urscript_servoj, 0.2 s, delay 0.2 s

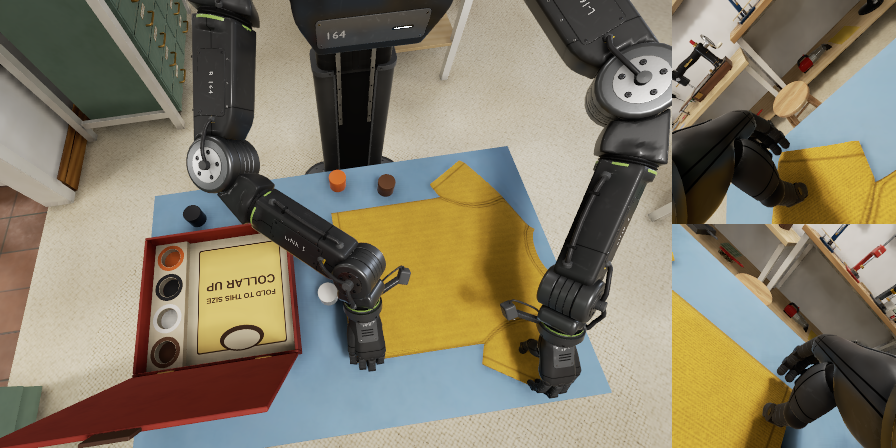R joints 50 18 -67 75 21 -64 56, 612 -63 833, 0 0 -100, 100 2 0, 35, tips 12 16 104, 18 63 105, 3 63 105, -10 64 102, -23 65 91. L joints 81 24 -122 53 68 -27 57, 688 219 834, 0 0 -100, -100 -2 0, 44, tips 13 -12 104, 18 -68 105, 3 -68 105, -10 -68 102, -23 -70 92. Torso joints 771. Base. Camera 661 -110 1529, -40 1 -91, 12 99 -4
servoj([0.8646, 0.3203, -1.1633, 1.3015, 0.3666, -1.1103, 0.9825]) # right
rq_move(145) # right
set_thumb([0.012, 0.016, 0.104]) # right
set_index([0.018, 0.063, 0.105]) # right
set_middle([0.003, 0.063, 0.105]) # right
set_ring([-0.010, 0.064, 0.102]) # right
set_little([-0.023, 0.065, 0.091]) # right
servoj([1.4051, 0.4245, -2.1307, 0.9254, 1.1940, -0.4749, 0.9887]) # left
rq_move(117) # left
set_thumb([0.013, -0.012, 0.104]) # left
set_index([0.018, -0.068, 0.105]) # left
set_middle([0.003, -0.068, 0.105]) # left
set_ring([-0.010, -0.068, 0.102]) # left
set_little([-0.023, -0.070, 0.092]) # left
set_torso([0.771])
set_base([0.000, 0.000, 0.0000])

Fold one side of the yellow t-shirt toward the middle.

servoj([0.8497, 0.3018, -1.1685, 1.2498, 0.3305, -1.0539, 0.9929]) # right
rq_move(186) # right
set_thumb([0.013, 0.020, 0.104]) # right
set_index([0.018, 0.061, 0.105]) # right
set_middle([0.003, 0.062, 0.105]) # right
set_ring([-0.010, 0.062, 0.102]) # right
set_little([-0.023, 0.064, 0.091]) # right
servoj([1.3685, 0.4146, -2.1312, 0.8974, 1.1275, -0.4400, 1.0440]) # left
rq_move(116) # left
